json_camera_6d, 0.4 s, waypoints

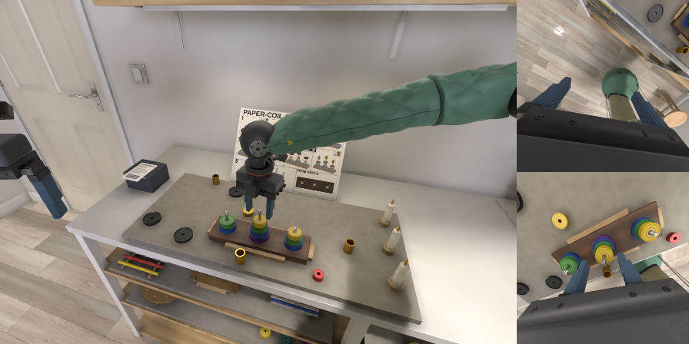R 2 103 653, 0 83 55, 86 28 -42, 52. L -375 60 379, 0 83 55, 100 -2 3, 110. Camera 586, 0 -83 -55
{"right": {"position": [0.002, 0.103, 0.653], "rotation": [0.503, -0.476, 0.721, 0.864, 0.280, -0.418], "gripper": 0.052}, "left": {"position": [-0.375, 0.060, 0.379], "rotation": [-0.039, -0.551, 0.834, 0.999, -0.021, 0.032], "gripper": 0.110}}

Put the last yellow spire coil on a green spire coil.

{"right": {"position": [-0.014, 0.076, 0.697], "rotation": [0.387, -0.508, 0.770, 0.922, 0.215, -0.322], "gripper": 0.052}, "left": {"position": [-0.376, 0.060, 0.379], "rotation": [-0.038, -0.551, 0.834, 0.999, -0.021, 0.031], "gripper": 0.110}}
